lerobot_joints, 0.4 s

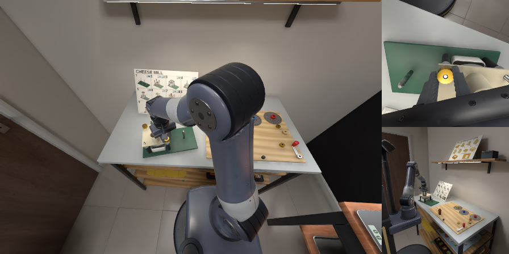R joints -43 31 91 0 59 8, 376 294 121, 0 0 -100, -57 82 0, 27. Torso joints 521. Base. Camera 16 157 680, 62 2 -78, 3 -100 0
{"j1.pos": -43.0, "j2.pos": 30.5, "j3.pos": 90.7, "j4.pos": -0.2, "j5.pos": 58.8, "j6.pos": 8.0, "grip.pos": 25, "t1.pos": 520.6, "forward.pos": 0.0, "left.pos": 0.0, "turn_left.pos": 0.0}

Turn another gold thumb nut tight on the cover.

{"j1.pos": -43.0, "j2.pos": 30.6, "j3.pos": 90.7, "j4.pos": -0.1, "j5.pos": 58.7, "j6.pos": 58.6, "grip.pos": 16, "t1.pos": 520.5, "forward.pos": 0.1, "left.pos": 0.1, "turn_left.pos": 0.0}
